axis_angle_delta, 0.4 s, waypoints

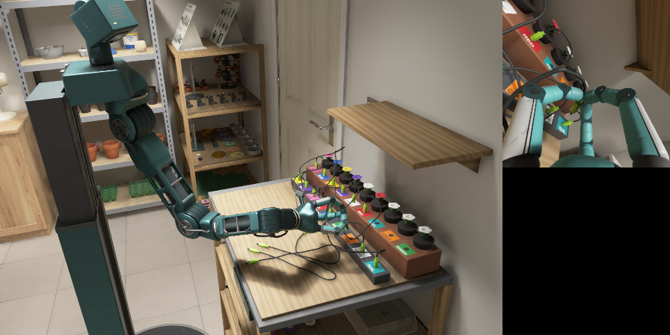R 636 -273 162, 99 -17 2, -14 -78 61, 3, tips 0 -15 137, 3 2 138, -10 6 135. Base. Camera 115 -1185 808, 23 87 -43, 96 -28 -5

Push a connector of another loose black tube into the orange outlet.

position: 2.9 1.3 -1.6; rotation: 0.96 -0.10 -0.25 28.6; gripper: 0.0; thumb: 0.0 0.4 -0.3; index: -0.6 -0.3 -0.4; middle: 0.2 -0.1 -0.1
